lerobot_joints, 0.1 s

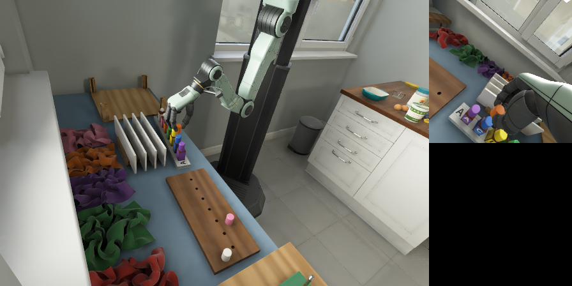R joints 26 5 132 -7 -98 8, 498 -208 159, 4 -2 -100, 80 -60 4, 16, tips 19 37 148, 31 73 150, 8 72 149, -14 51 68. Torso joints 630. Base. Camera 1262 152 709, -79 -20 -58, -36 92 17
{"j1.pos": 25.9, "j2.pos": 4.7, "j3.pos": 131.9, "j4.pos": -6.7, "j5.pos": -97.8, "j6.pos": 7.9, "grip.pos": 14, "thumb_x.pos": 19.2, "thumb_y.pos": 37.0, "thumb_z.pos": 148.3, "index_x.pos": 30.8, "index_y.pos": 72.7, "index_z.pos": 150.2, "middle_x.pos": 8.5, "middle_y.pos": 72.1, "middle_z.pos": 149.4, "ring_x.pos": -13.8, "ring_y.pos": 50.7, "ring_z.pos": 68.0, "t1.pos": 629.8, "forward.pos": 0.0, "left.pos": 0.0, "turn_left.pos": 0.0}

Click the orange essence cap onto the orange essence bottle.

{"j1.pos": 35.4, "j2.pos": 2.6, "j3.pos": 134.1, "j4.pos": -3.0, "j5.pos": -97.8, "j6.pos": 3.0, "grip.pos": 2, "thumb_x.pos": 21.3, "thumb_y.pos": 54.0, "thumb_z.pos": 143.3, "index_x.pos": 29.1, "index_y.pos": 63.1, "index_z.pos": 147.2, "middle_x.pos": 8.0, "middle_y.pos": 64.4, "middle_z.pos": 146.4, "ring_x.pos": -13.8, "ring_y.pos": 50.5, "ring_z.pos": 67.9, "t1.pos": 629.8, "forward.pos": 0.0, "left.pos": 0.1, "turn_left.pos": 0.0}
